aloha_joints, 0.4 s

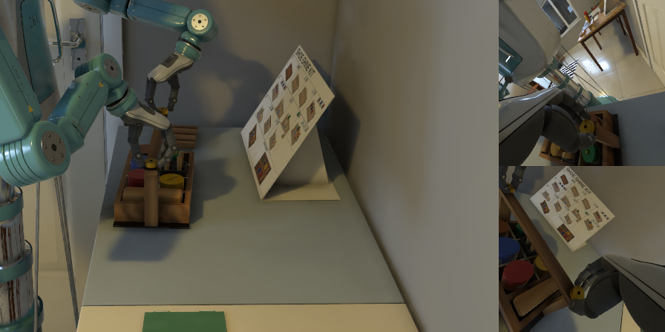R joints 24 15 -70 113 -6 -87 58, 328 14 159, 0 0 -100, 97 25 0, 24, tips 14 26 124, 23 66 125, 6 65 125. L joints 38 48 -49 81 89 -102 -123, 344 325 161, 0 0 -100, 83 56 0, 23, tips 14 -26 124, 25 -64 126, 6 -65 126. Torso joints 457. Base. Camera 389 -1411 800, 9 91 -41, 100 -8 5
[0.669, 0.842, -0.851, 1.406, 1.553, -1.782, -2.141, 0.24, 0.014, -0.026, 0.124, 0.025, -0.064, 0.126, 0.006, -0.065, 0.126, 0.413, 0.255, -1.219, 1.981, -0.101, -1.512, 1.007, 0.25, 0.014, 0.026, 0.124, 0.023, 0.066, 0.125, 0.006, 0.065, 0.125, 0.457, 0.000, 0.000, 0.000]

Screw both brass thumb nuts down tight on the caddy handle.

[0.438, 0.987, -0.656, 1.538, 1.689, -1.423, -1.665, 0.30, 0.014, -0.024, 0.124, 0.025, -0.066, 0.125, 0.006, -0.067, 0.125, 0.684, 0.468, -1.329, 1.944, 0.542, -1.023, 0.334, 0.27, 0.014, 0.027, 0.124, 0.023, 0.067, 0.125, 0.006, 0.067, 0.125, 0.457, 0.000, 0.000, 0.000]
